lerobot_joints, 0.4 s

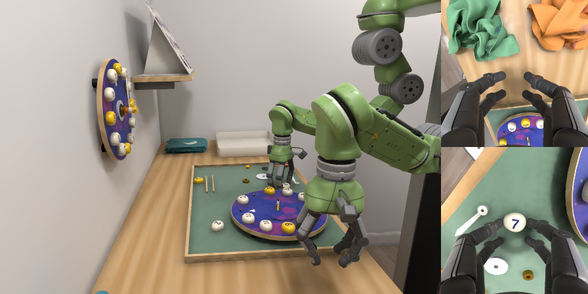R joints -2 -38 62 85 126 140 78, 379 -188 24, 0 0 -100, 65 76 0, 37, tips 19 -26 147, 18 27 147, -18 26 147, -18 -28 147. L joints 22 -26 85 58 112 157 -100, 431 339 123, 0 0 -100, 98 -18 0, 29, tips 19 23 147, 18 -23 146, -18 -23 146, -18 22 146. Torso joints 695. Base. Camera 643 784 463, -5 -96 -29, -100 6 -2
{"right_j1.pos": -1.8, "right_j2.pos": -38.2, "right_j3.pos": 62.3, "right_j4.pos": 84.9, "right_j5.pos": 125.9, "right_j6.pos": 140.0, "right_j7.pos": 78.3, "right_grip.pos": 29, "right_thumb_x.pos": 18.8, "right_thumb_y.pos": -25.6, "right_thumb_z.pos": 146.9, "right_index_x.pos": 18.4, "right_index_y.pos": 27.5, "right_index_z.pos": 147.2, "right_middle_x.pos": -18.4, "right_middle_y.pos": 25.9, "right_middle_z.pos": 147.2, "right_ring_x.pos": -18.4, "right_ring_y.pos": -28.4, "right_ring_z.pos": 147.5, "left_j1.pos": 22.0, "left_j2.pos": -26.2, "left_j3.pos": 84.7, "left_j4.pos": 57.6, "left_j5.pos": 112.1, "left_j6.pos": 157.2, "left_j7.pos": -100.2, "left_grip.pos": 23, "left_thumb_x.pos": 18.6, "left_thumb_y.pos": 22.8, "left_thumb_z.pos": 146.6, "left_index_x.pos": 18.4, "left_index_y.pos": -22.6, "left_index_z.pos": 146.4, "left_middle_x.pos": -18.4, "left_middle_y.pos": -22.8, "left_middle_z.pos": 146.5, "left_ring_x.pos": -18.4, "left_ring_y.pos": 22.3, "left_ring_z.pos": 146.4, "t1.pos": 694.7, "forward.pos": 0.0, "left.pos": 0.0, "turn_left.pos": 0.0}

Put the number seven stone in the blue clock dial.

{"right_j1.pos": -1.8, "right_j2.pos": -38.1, "right_j3.pos": 62.1, "right_j4.pos": 84.8, "right_j5.pos": 126.2, "right_j6.pos": 139.8, "right_j7.pos": 78.3, "right_grip.pos": 16, "right_thumb_x.pos": 18.9, "right_thumb_y.pos": -19.0, "right_thumb_z.pos": 144.7, "right_index_x.pos": 18.4, "right_index_y.pos": 17.5, "right_index_z.pos": 144.1, "right_middle_x.pos": -18.4, "right_middle_y.pos": 16.7, "right_middle_z.pos": 144.2, "right_ring_x.pos": -18.4, "right_ring_y.pos": -16.9, "right_ring_z.pos": 144.1, "left_j1.pos": 22.0, "left_j2.pos": -26.2, "left_j3.pos": 84.8, "left_j4.pos": 57.5, "left_j5.pos": 112.1, "left_j6.pos": 157.2, "left_j7.pos": -100.2, "left_grip.pos": 23, "left_thumb_x.pos": 18.6, "left_thumb_y.pos": 22.2, "left_thumb_z.pos": 146.5, "left_index_x.pos": 18.4, "left_index_y.pos": -22.9, "left_index_z.pos": 146.5, "left_middle_x.pos": -18.4, "left_middle_y.pos": -23.2, "left_middle_z.pos": 146.6, "left_ring_x.pos": -18.4, "left_ring_y.pos": 22.2, "left_ring_z.pos": 146.3, "t1.pos": 694.4, "forward.pos": -0.1, "left.pos": 0.0, "turn_left.pos": 0.0}
